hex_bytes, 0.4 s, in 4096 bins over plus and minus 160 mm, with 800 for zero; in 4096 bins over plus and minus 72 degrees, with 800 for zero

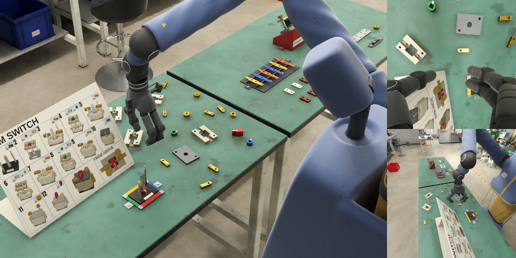R -159 1113 1393, 4 100 -3, 63 -5 -78, 61, tips 0 -42 168, 15 41 169, -15 41 169. Base. Camera 1236, 0 62 79, 100 0 0

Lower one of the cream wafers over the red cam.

B4A3C57EE8127F498E9AE800800800800800800800800800800800800
